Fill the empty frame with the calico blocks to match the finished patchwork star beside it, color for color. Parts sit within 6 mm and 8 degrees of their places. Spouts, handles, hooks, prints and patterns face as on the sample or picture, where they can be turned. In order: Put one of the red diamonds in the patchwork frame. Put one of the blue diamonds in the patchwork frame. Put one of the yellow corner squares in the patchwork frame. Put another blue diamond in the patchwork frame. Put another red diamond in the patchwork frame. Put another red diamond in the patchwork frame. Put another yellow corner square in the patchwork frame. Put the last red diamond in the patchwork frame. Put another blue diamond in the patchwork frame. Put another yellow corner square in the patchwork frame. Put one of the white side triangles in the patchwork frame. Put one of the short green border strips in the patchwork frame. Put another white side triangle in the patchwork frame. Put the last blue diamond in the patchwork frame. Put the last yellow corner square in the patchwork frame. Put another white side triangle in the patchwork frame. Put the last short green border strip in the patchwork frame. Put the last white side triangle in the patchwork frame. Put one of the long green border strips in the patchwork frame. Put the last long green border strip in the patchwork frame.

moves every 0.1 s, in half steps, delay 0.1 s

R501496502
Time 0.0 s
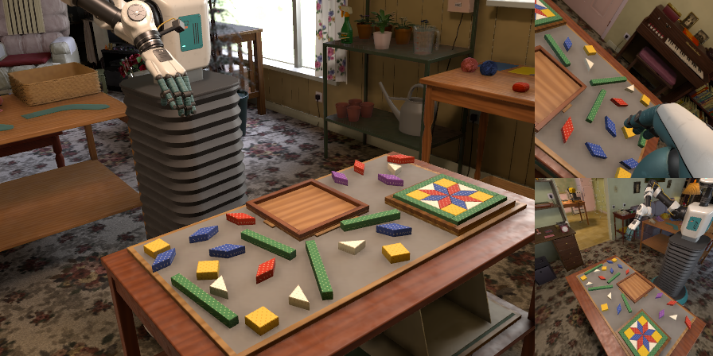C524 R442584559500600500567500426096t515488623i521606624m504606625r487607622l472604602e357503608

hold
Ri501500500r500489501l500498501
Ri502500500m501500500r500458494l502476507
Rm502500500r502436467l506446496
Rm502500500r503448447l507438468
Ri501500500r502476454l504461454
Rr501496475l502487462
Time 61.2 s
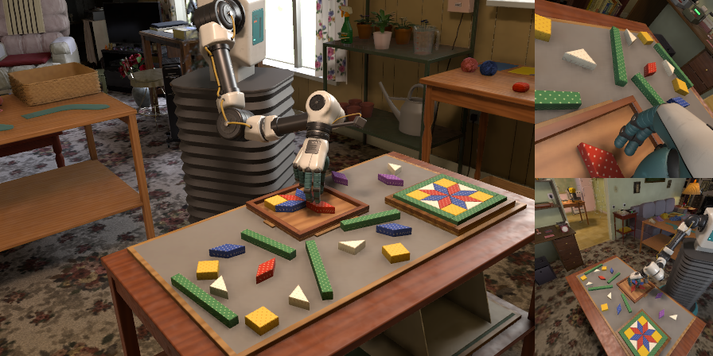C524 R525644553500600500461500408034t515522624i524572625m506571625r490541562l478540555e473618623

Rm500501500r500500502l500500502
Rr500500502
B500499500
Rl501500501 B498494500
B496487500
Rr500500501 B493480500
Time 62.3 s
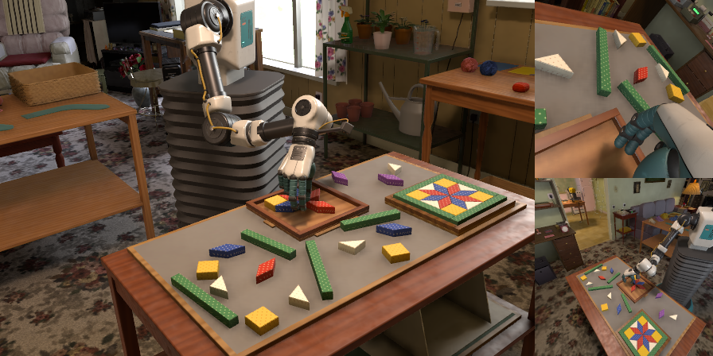C524 R514644541500600500461500408035t515522624i524572625m506572625r490540566l479539560e462618611

B485454499
B485454499
B485455499
B486456499
B487459499
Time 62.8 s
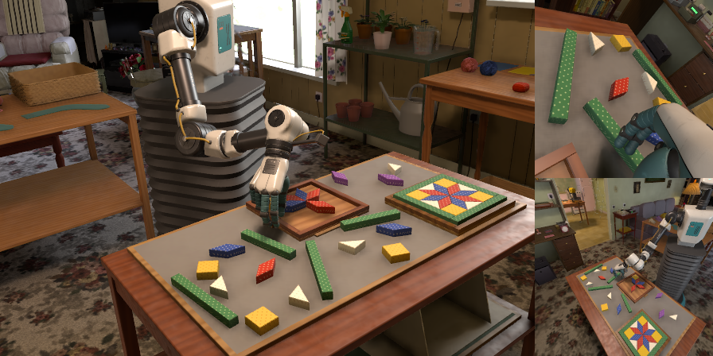C524 R497644522500600500461500408035t515522624i524572625m506572625r490540566l479539560e446618593

B488462499
B489467500
B491473500
B493479500
B496486499
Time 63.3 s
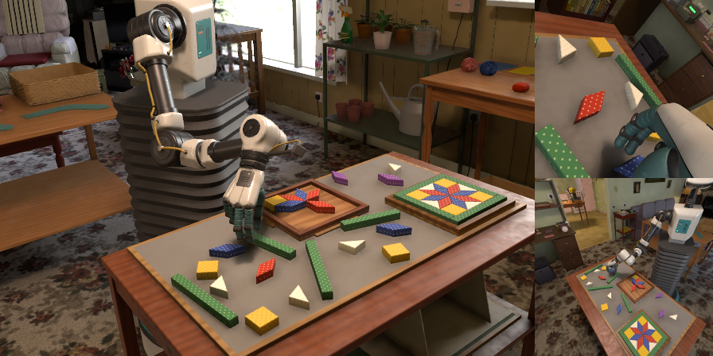C524 R484644508500600500461500408035t515522624i524572625m506572625r490540566l479539560e433618579

B498493500
hold
hold
hold
R498498499
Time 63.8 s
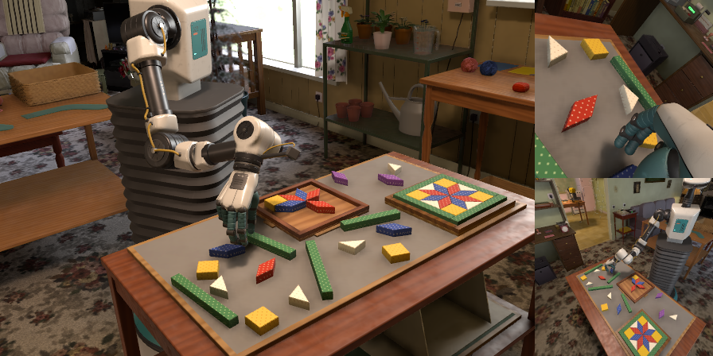C524 R482644506500600500461500408035t515522624i524572625m506572625r490540566l479539560e430618576

hold
hold
hold
hold
R486496492500492500500t500491500i500509500m500509500
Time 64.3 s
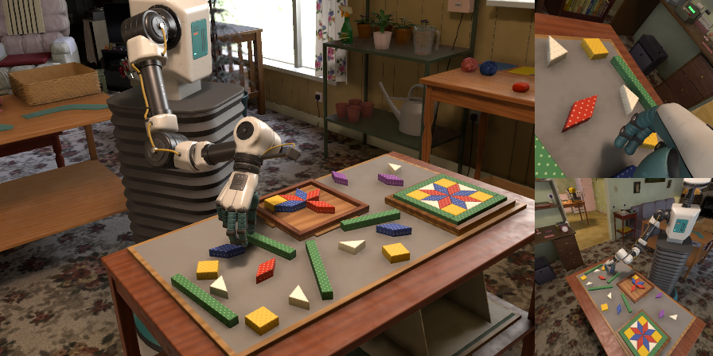C524 R482644505500600500461500408035t515522624i524572625m506572625r490540566l479539560e430618576

R469496478500482500500t500490500i500510500m500510500
R446494463500472500500
R434490455500464500500
R429494450500460500500
R435500453500460500500
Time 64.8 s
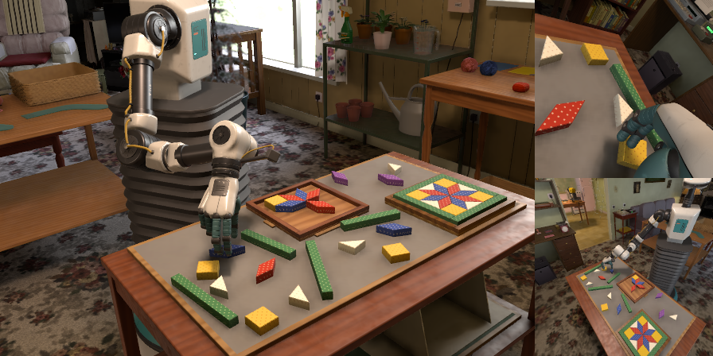C524 R471644497500600500480500402055t515512624i524582625m506582625r490540566l479539560e414615569

R448508464500468500500
R464510475500476500500
R481508488
R493502496498496499500
R499498502
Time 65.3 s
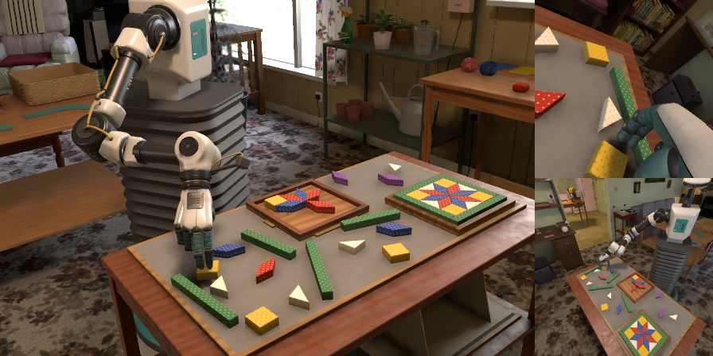C524 R461646490500600500501500400055t515512624i524582625m506582625r490540566l479539560e392600559

hold
R499496502500500500500
hold
hold
R501506496
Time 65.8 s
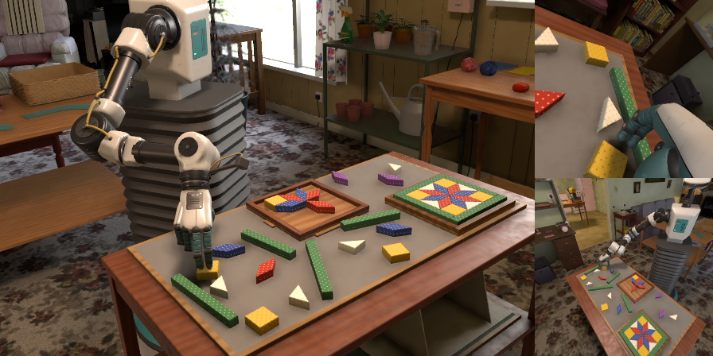C524 R461646490500600500501500400055t515512624i524582625m506582625r490540566l479539560e391600559

R502516492
R502522494
R501520498
R500514500
R499508502
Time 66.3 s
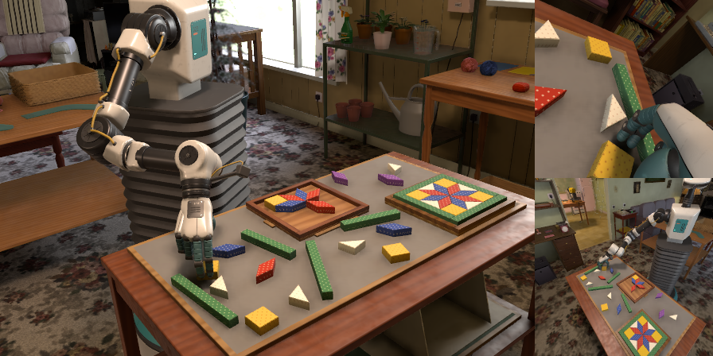C524 R461651488500600500501500400055t515512624i524582625m506582625r490540566l479539560e394603561

hold
hold
hold
R499498502t500506500i500495500m500494500
R501500502m500490500
Rt500506500i500495500m500495500
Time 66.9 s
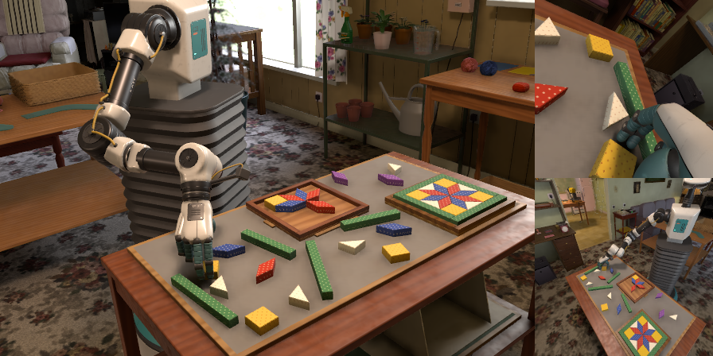C524 R461652488500600500501500400050t515514624i524579625m506579625r490540566l479539560e394604561

Rt500504500i500495500m500495500
Rt500499500i500495500m500500501
R499496502t500501500i500499500m500498500
R499490502t500506499i500499500m500497499r500500498l500501499
R499482502t501512498i500498499m500495498r500500497l501500497
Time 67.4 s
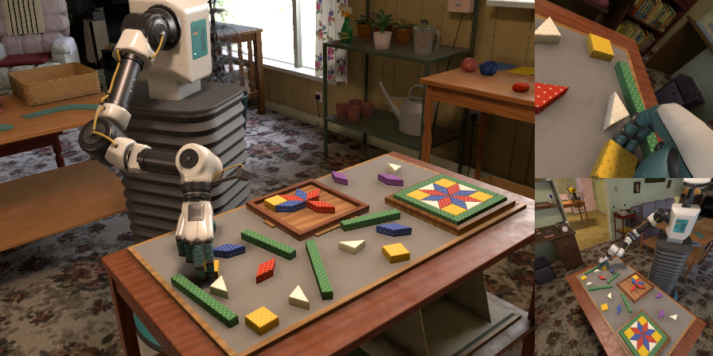C524 R461652489500600500501500400043t515516624i524574625m506574626r490540566l479539560e395605562

R499468502i499496499l501501497
R501458504500498500500t500511499i499494499m500494499r500500497
R508452515500490500500m500493499r500500497l501500498
R519454528500482500500l500500498
R530462546500470500500r500500497l500500498
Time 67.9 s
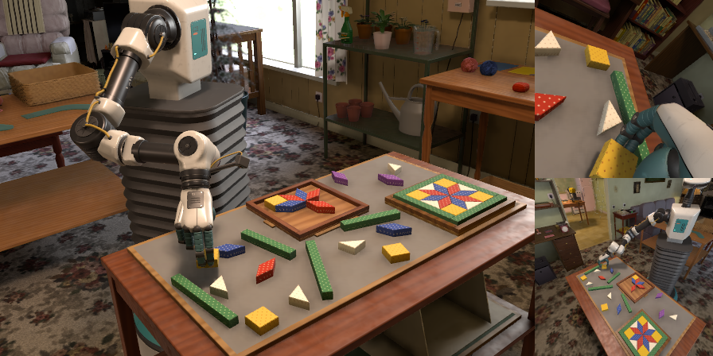C524 R462644490500600500505500400040t515518624i523574625m506573625r490540562l479539556e392599558

R541472560502460501500
R547480572502452501500r500500497l500501498
R554484579500446500500
R557488584501444498500
R558490584501444498500t501512498m500495498r500501498l500501498
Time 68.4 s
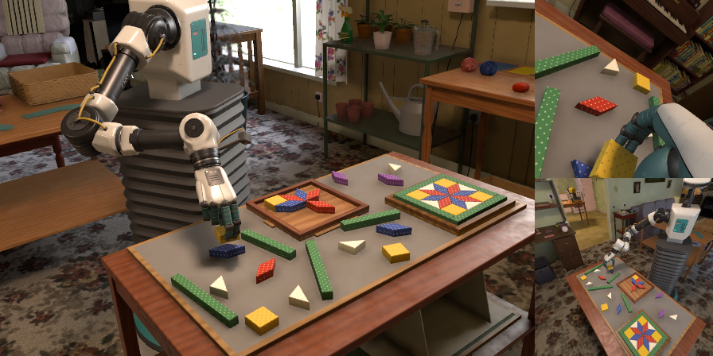C524 R473639506500600500542500409040t515518624i523573625m507573626r490540558l479540553e387596557

R557492582500444500500
R559492582500444500500
R558494584500444500500r499501499
R557494584502444501500
R557496584500444500500
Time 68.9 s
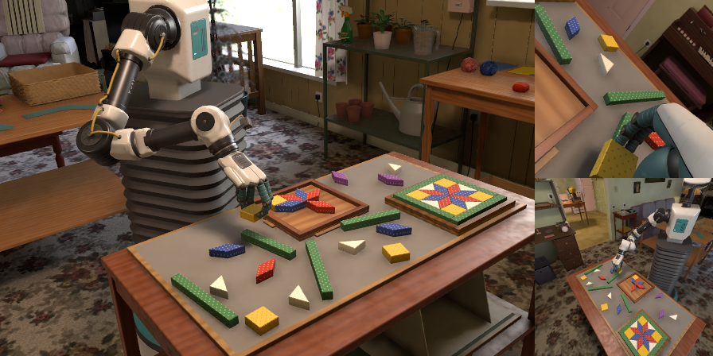C524 R487638526500600500579500439040t515518624i523574625m507573625r490542556l478541551e392606564

R557496582500444500500
R557498584500444500500
R555498581500444500500
R555500583501444498500
R557502584500442500500
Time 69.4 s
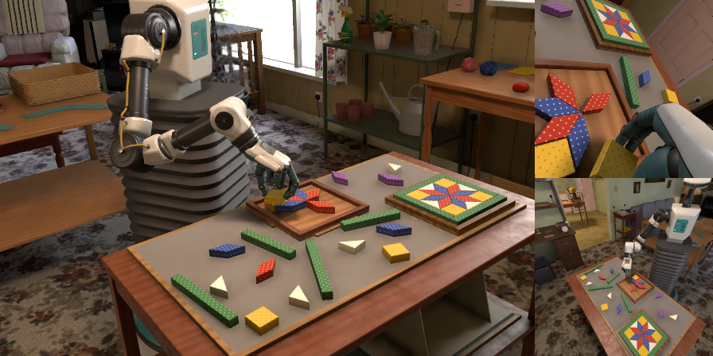C524 R501638546500600500598500482040t515518624i523574625m507573625r490542556l478541551e408619576

R557502584500442500500
R557502584500444500500
R555506583502444501500
R555508583500444500500
R551510576500448500500
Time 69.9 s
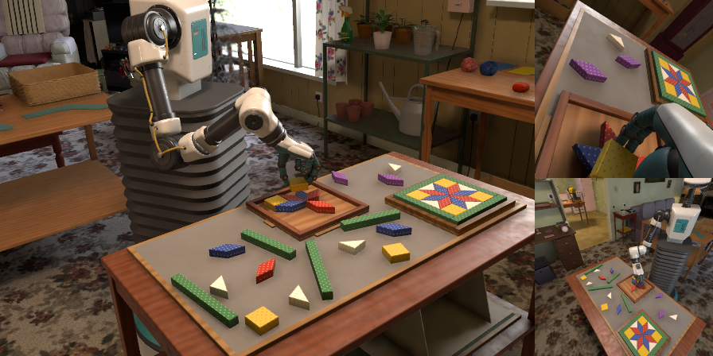C524 R515639566500600500595500530040t515518624i523574625m507573625r490542556l478541551e429625591

R545510566500456500500
R533510550500466500500
R522510538501476498500
R511506520501488498500
hold
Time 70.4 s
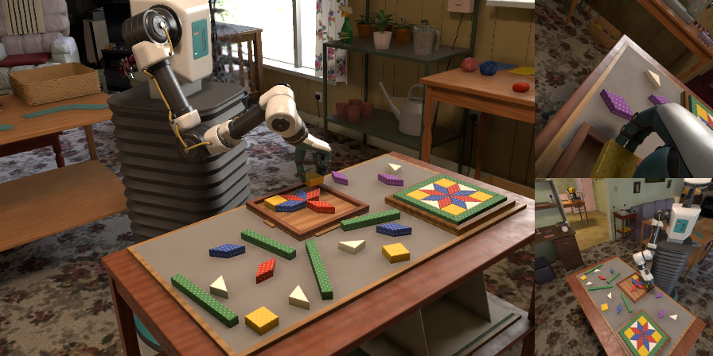C524 R524643579500600500582500558040t515518624i523574625m507573625r490542556l478541551e445624602

R499496502
hold
hold
R499506504
R501516504500498500500
R501524504
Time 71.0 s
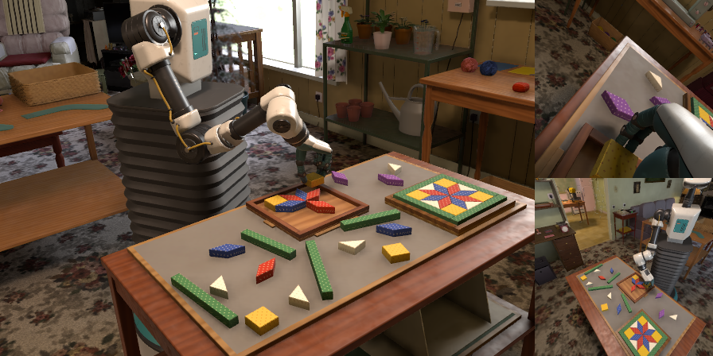C524 R524644579500600500581500558040t515518624i523574625m507573625r490542556l478541551e446624603

R501522502
R499516502
R502508501498500499500
hold
R501498502
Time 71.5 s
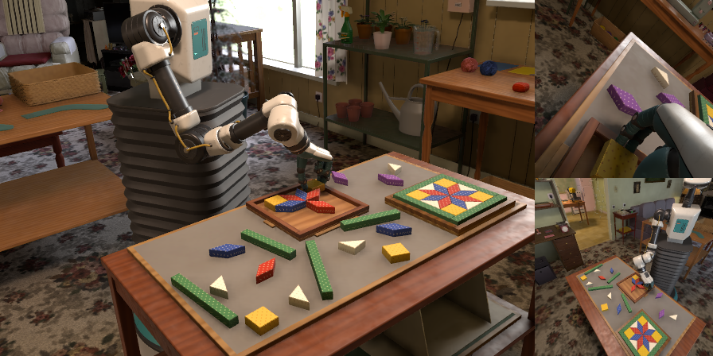C524 R525649579500600500581500559040t515518624i523574625m507573625r490542556l478541551e445625604

hold
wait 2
R499498502t500506499i500498500m500497500
R499500502t500501500i500499500m500499500
Rt500498500i500502500m500502500
R499498502499500502500t500496500i500504500m500504500
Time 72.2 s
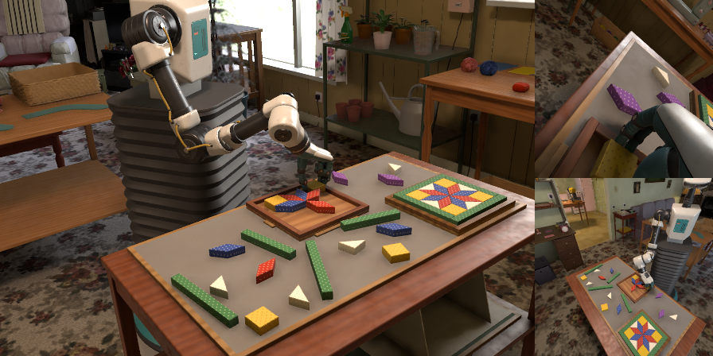C524 R525649579500600500581500559041t515518624i523574625m507574626r490542556l478541551e445625604

R499494504496500507500
R500492508490500514500m500503500
R499490510487500517500r500499502l501498503
R498492508487500517500i500501500r500499506l500498505
R491492495490500512500r500499505l500499504
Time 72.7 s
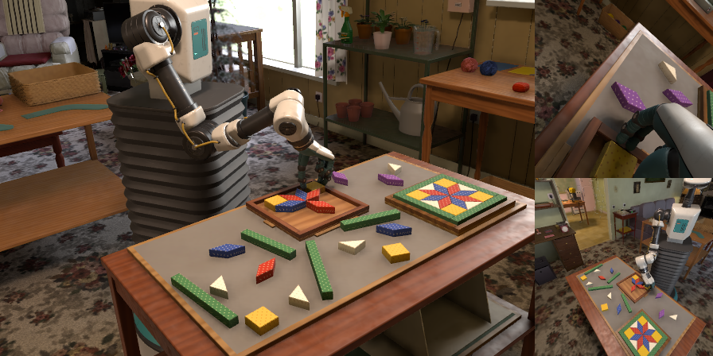C524 R525648580491599494580511559049t515514624i523578625m507578625r490541557l479540552e449623608

R483494487496500505500l500500502
R478496481r500500502l501500502
R481498486r500500502
R490498493r500500502
Rt500501500r500500502l500500502
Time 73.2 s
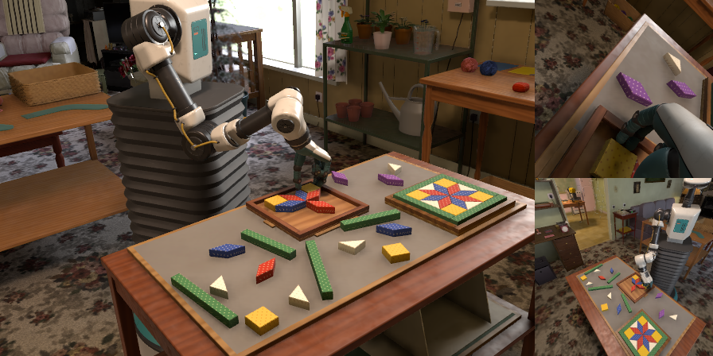C524 R521648576488599491580515558049t515514624i524579625m507579625r490541563l479539557e449623606

R501492502r500500502
R501488504r500500502l500500502
R501486504503500497500
R499488502504500493500
R498492499504500493500
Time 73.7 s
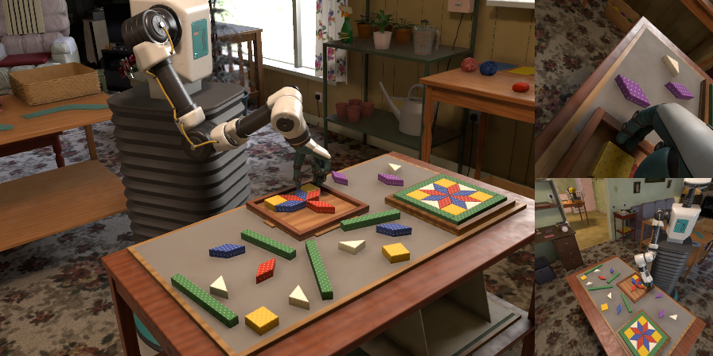C524 R521647577489599493580513558049t515515624i524579625m507579625r490541565l478539559e449623606

R498494501
hold
hold
hold
R494490486501504496500t500502500i500499500m500499500
R486484464504510493500t500507499i500497499m500496499r500500499l501500499
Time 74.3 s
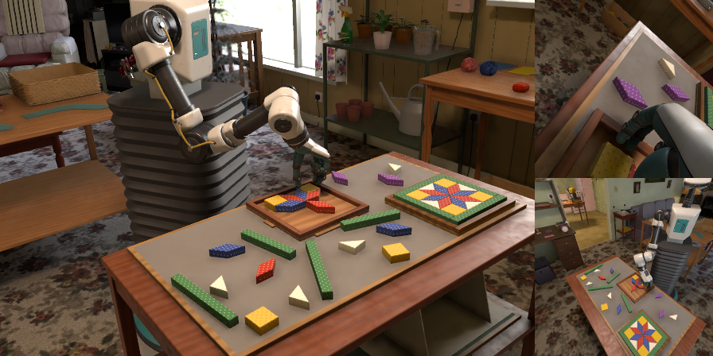C524 R521646577491599494580510559049t515515624i524579625m507579625r490541566l478539559e447624604

R477480437505518491500t500502500i500499500m500499500r500500501l501500500
R472480419507524492500t500505500i500497500m500497500r500500499l500500499
R468482403505530491500t500500501i500500501m500499500r500500501l500500501
R465484394505532491500t500505499i500497500m500497499r500500499l500500499
R463488391502534494500t500499500i500499500m500499500r500500501l500500501
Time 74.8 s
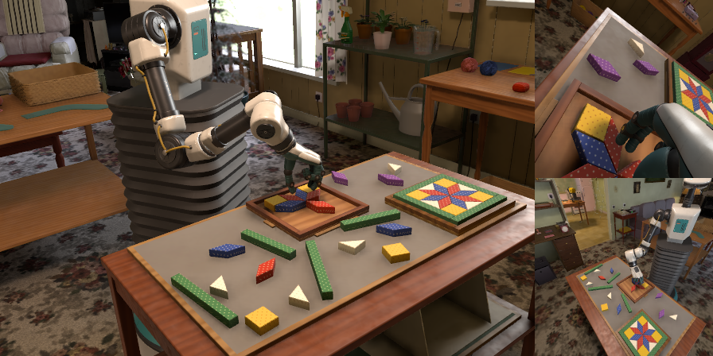C524 R515642558498600499590502543041t515520624i524576625m507575625r490541565l479539559e434622586

R464488389501534498500
R464492389500534500500m500501501
R464494389498534499500
R464496389498534499500
R464498389498534499500
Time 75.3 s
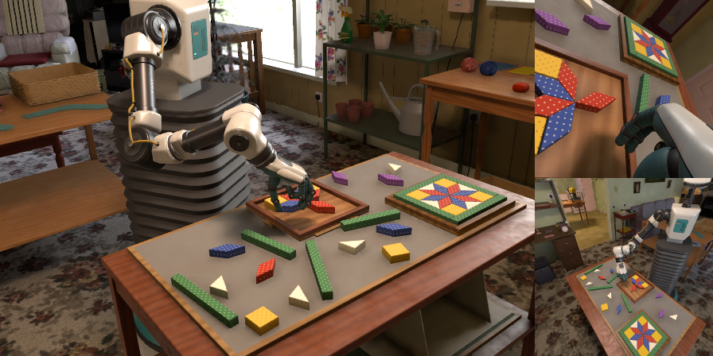C524 R507641530499600500599501515040t515519624i523575625m507575626r490541566l478539560e418612566

R465500387500534500500
R464502389498534499500
R464504389498534499500
R463508391498534499500
R467508400498532499500
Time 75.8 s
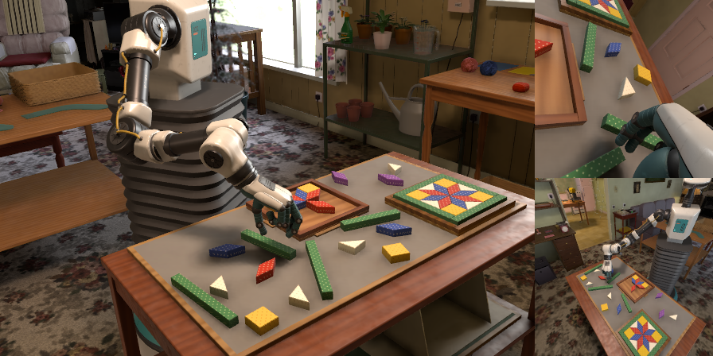C524 R498642502500600500599500486040t515519624i523575625m507575626r490541566l478539560e414603556

R471512414498526499500
R480514436498520499500
R486514456500514500500
R494506479
R495500494498502501500
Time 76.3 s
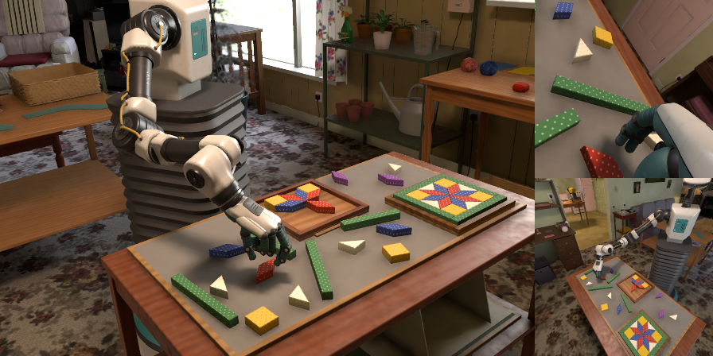C524 R492646484500600501595500468040t515519624i523575625m507575626r490541566l478539560e418599553

hold
hold
hold
R501514502
R501528502500502500500
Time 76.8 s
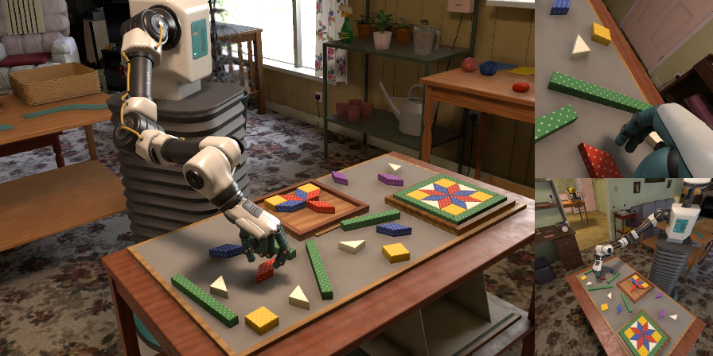C524 R492646484500600500595500468040t515519624i523575625m507575626r490541566l478539560e419599553

R499532504
R498518501
R497508503
hold
hold
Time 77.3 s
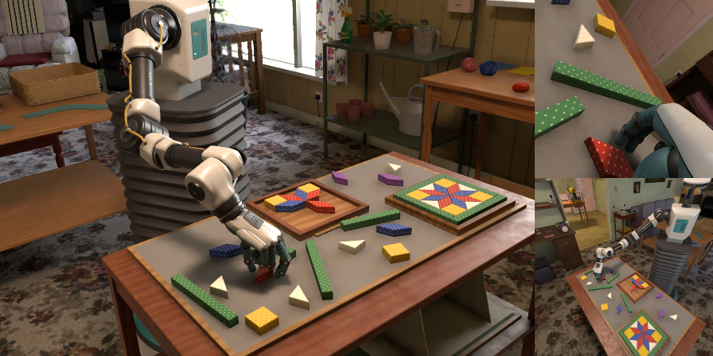C524 R492653484500600500594500467040t515519624i523575625m507575626r490541566l478539560e421601554

R499498502t500506500i500494500m500493500
Rt500512500i500488500m500487500
R499498502
Rt500504499i500498499m500498499r500500499l501500499
Rt501507498i499498499m499501499r500500497l501500498
R499496504t501510497i499496498m499500498l501500497
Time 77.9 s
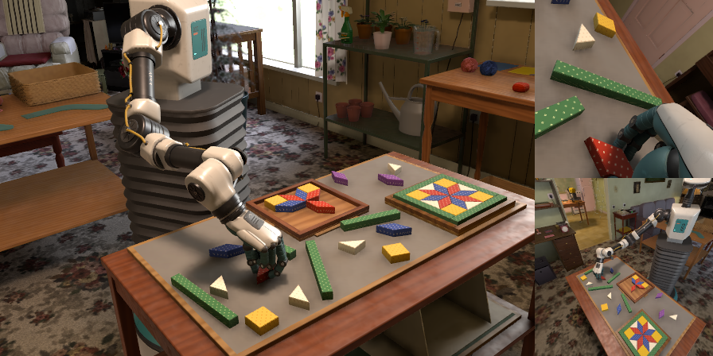C524 R492653484500600500594500467024t515526625i524568626m507564625r490541566l478539560e421601555

R499490504t501509498r500500497
R499482504t501509498i499492498m500496499r500500497l501500497
R499468504r500500497
R500458506r500500497l500500498
R503450518r500500497l500500498
